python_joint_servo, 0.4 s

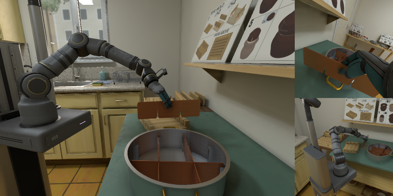R joints -65 46 -51 88 -22 43 124, 592 133 170, 48 4 -88, 31 -94 13, 0, tips 13 35 104, 20 43 105, 5 43 105. Torso joints 538. Base. Camera 698 -460 345, -30 92 -23, 95 31 -2
arm.servo_j([-1.129, 0.803, -0.888, 1.538, -0.377, 0.748, 2.159])
arm.gripper.move(0.000)
arm.move_thumb(0.013, 0.035, 0.104)
arm.move_index(0.020, 0.043, 0.105)
arm.move_middle(0.005, 0.043, 0.105)
torso.move(0.538)
base.move(0.000, 0.000, 0.000)

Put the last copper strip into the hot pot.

arm.servo_j([-0.900, 0.827, -0.893, 1.517, -0.340, 0.674, 2.078])
arm.move_thumb(0.018, 0.065, 0.085)
arm.move_index(0.015, 0.027, 0.097)
arm.move_middle(0.003, 0.025, 0.094)
